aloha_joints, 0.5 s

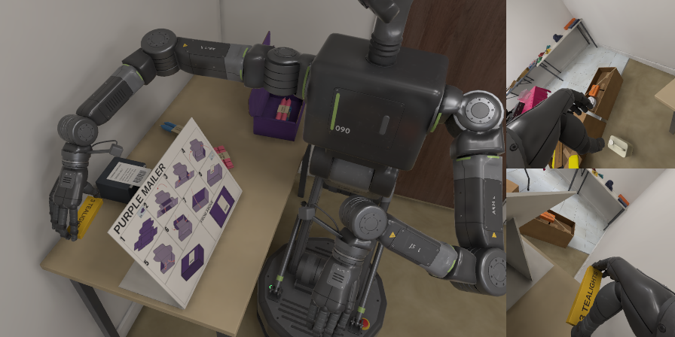R joints 96 86 -108 78 109 -43 -28, 447 -578 947, 0 0 -100, 98 19 0, 96, tips 14 -20 119, 22 110 122, 4 109 125, -13 103 121, -28 102 104. L joints 52 19 -55 115 24 -103 57, 459 38 975, 2 0 -100, -100 7 -2, 61, tips 15 -8 125, 21 -84 126, 4 -85 125, -13 -85 122, -28 -87 109. Torso joints 330. Base. Camera 861 56 1769, -64 -27 -71, -40 92 1
[0.915, 0.337, -0.952, 1.999, 0.417, -1.800, 1.003, 0.64, 0.015, -0.008, 0.125, 0.021, -0.084, 0.126, 0.004, -0.085, 0.125, -0.013, -0.085, 0.122, -0.028, -0.087, 0.109, 1.681, 1.504, -1.892, 1.370, 1.908, -0.745, -0.480, 1.00, 0.014, -0.020, 0.119, 0.022, 0.110, 0.122, 0.004, 0.109, 0.125, -0.013, 0.103, 0.121, -0.028, 0.102, 0.104, 0.330, 0.000, 0.000, 0.000]

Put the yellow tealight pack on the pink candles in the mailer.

[0.885, 0.433, -0.913, 2.063, 0.470, -1.705, 0.918, 0.64, 0.015, -0.008, 0.125, 0.021, -0.085, 0.126, 0.004, -0.085, 0.125, -0.013, -0.086, 0.122, -0.027, -0.087, 0.109, 1.966, 1.414, -1.858, 1.393, 1.880, -1.069, -0.459, 1.00, 0.014, -0.011, 0.122, 0.020, 0.097, 0.127, 0.004, 0.102, 0.125, -0.012, 0.103, 0.122, -0.028, 0.102, 0.104, 0.330, 0.000, 0.000, 0.000]
